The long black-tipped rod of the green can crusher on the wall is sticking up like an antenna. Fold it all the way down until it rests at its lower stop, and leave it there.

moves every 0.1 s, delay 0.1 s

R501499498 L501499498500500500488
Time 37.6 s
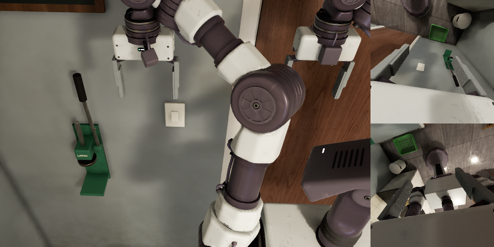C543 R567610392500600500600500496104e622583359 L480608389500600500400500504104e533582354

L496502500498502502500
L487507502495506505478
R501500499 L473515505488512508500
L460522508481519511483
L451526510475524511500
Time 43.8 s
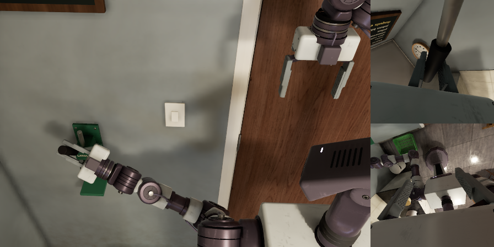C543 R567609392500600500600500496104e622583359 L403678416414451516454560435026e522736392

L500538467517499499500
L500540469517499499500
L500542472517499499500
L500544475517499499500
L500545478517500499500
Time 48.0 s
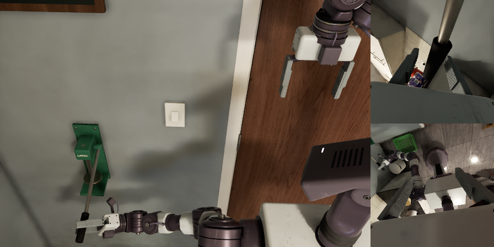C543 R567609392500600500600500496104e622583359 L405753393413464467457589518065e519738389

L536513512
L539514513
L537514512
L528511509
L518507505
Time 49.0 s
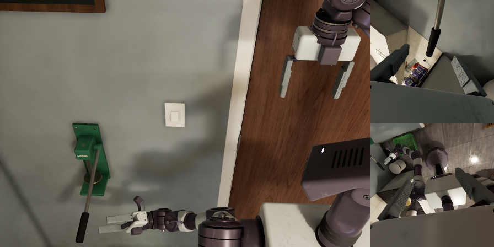C543 R567609392500600500600500496104e622583359 L427762402413464467457589518104e530738389

hold
L501498499
L501497498
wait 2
L502499499
hold
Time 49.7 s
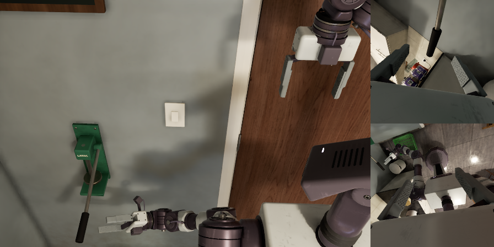C543 R567609392500600500600500496104e622583359 L427762401413464467457589518104e530737389

L501499499
hold
hold
hold
hold
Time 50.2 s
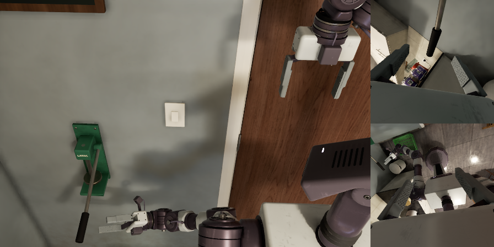C543 R567609392500600500600500496104e622583359 L427762401413464467457589518104e530737389

hold
hold
hold
hold
hold
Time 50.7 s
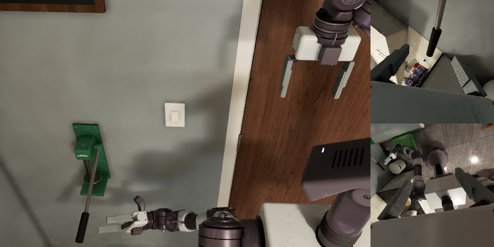C543 R567609392500600500600500496104e622583359 L427762401413464467457589518104e530737389

done
